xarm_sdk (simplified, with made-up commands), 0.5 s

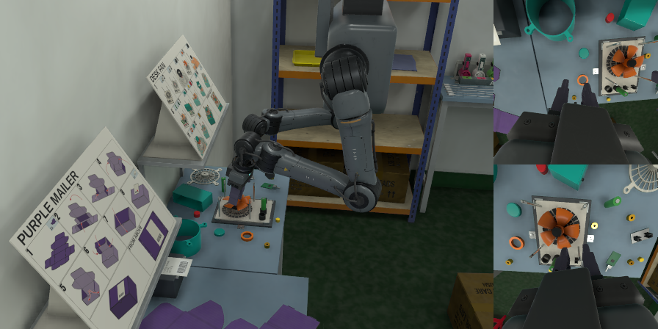R 347 -59 130, 15 2 -99, 26 -97 2, 27. L 347 164 185, 21 -5 -98, -25 -97 0, 28. Base. Camera 101 1527 1134, 13 -85 -51, -99 -15 0
right.set_servo_cartesian([346.6, -59.0, 130.0, 179.0, -8.7, 14.9])
right.set_gripper_position(247)
left.set_servo_cartesian([346.9, 164.3, 185.4, -179.9, -12.6, -14.6])
left.set_gripper_position(250)
base.move(0.0, 0.0, 0.0)

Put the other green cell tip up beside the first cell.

right.set_servo_cartesian([438.7, -134.4, 115.7, 179.6, -20.8, 10.2])
left.set_servo_cartesian([347.1, 164.4, 185.4, -179.8, -12.6, -14.6])
base.move(-0.1, 0.0, 0.0)
